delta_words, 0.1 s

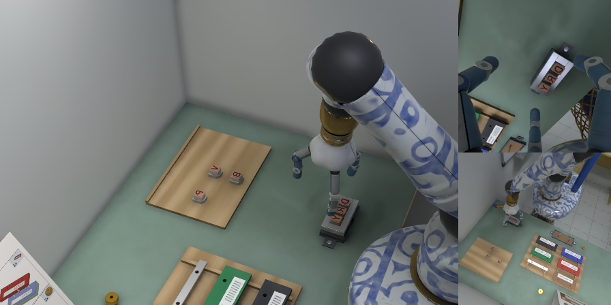R 144 1147 1049, -7 99 8, 89 10 -44, 111, tips 0 -62 147, 57 33 147, -55 32 147. Base. Camera 1247, -3 71 71, 100 5 0

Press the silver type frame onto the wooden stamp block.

R left 15 up 32 away 10 tipaway 6 tipleft 4 close 3t500500500i498499499m501499499 B500500500
